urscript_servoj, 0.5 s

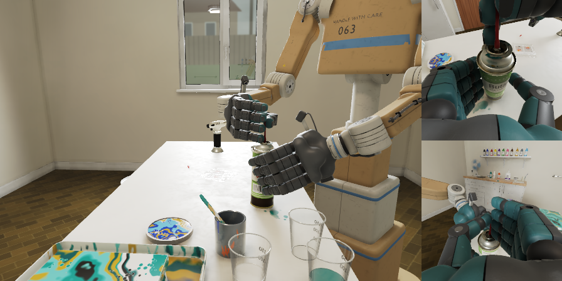R joints 23 7 62 97 -65 -9, 616 -16 237, 37 93 -7, 93 -37 6, 0, tips 0 -13 179, 43 10 183, 14 10 183, -14 10 183, -43 10 183. L joints 28 4 49 72 -60 -1, 621 11 104, 33 -82 -46, -93 -37 0, 59, tips 0 52 180, 43 -32 183, 14 -32 183, -14 -32 183, -43 -32 183. Torso joints 643. Camera 1227 492 365, -62 -75 -22, -77 64 -1
servoj([0.3963, 0.1244, 1.0826, 1.6872, -1.1339, -0.1546]) # right
rq_move(255) # right
set_thumb([0.000, -0.013, 0.179]) # right
set_index([0.043, 0.010, 0.183]) # right
set_middle([0.014, 0.010, 0.183]) # right
set_ring([-0.014, 0.010, 0.183]) # right
set_little([-0.043, 0.010, 0.183]) # right
servoj([0.4936, 0.0760, 0.8561, 1.2566, -1.0536, -0.0246]) # left
rq_move(159) # left
set_thumb([0.000, 0.052, 0.180]) # left
set_index([0.043, -0.032, 0.183]) # left
set_middle([0.014, -0.032, 0.183]) # left
set_ring([-0.014, -0.032, 0.183]) # left
set_little([-0.043, -0.032, 0.183]) # left
set_torso([0.643])

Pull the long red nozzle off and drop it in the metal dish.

servoj([0.3964, 0.1243, 1.0817, 1.6869, -1.1339, -0.1526]) # right
set_thumb([0.000, 0.009, 0.168]) # right
set_index([0.043, 0.000, 0.179]) # right
set_middle([0.014, 0.000, 0.179]) # right
set_ring([-0.014, 0.000, 0.179]) # right
set_little([-0.043, 0.000, 0.179]) # right
servoj([0.4923, 0.0770, 0.8535, 1.2573, -1.0527, -0.0301]) # left
rq_move(183) # left
set_thumb([0.000, 0.036, 0.178]) # left
set_index([0.043, -0.025, 0.181]) # left
set_middle([0.014, -0.025, 0.181]) # left
set_ring([-0.014, -0.025, 0.181]) # left
set_little([-0.043, -0.025, 0.181]) # left
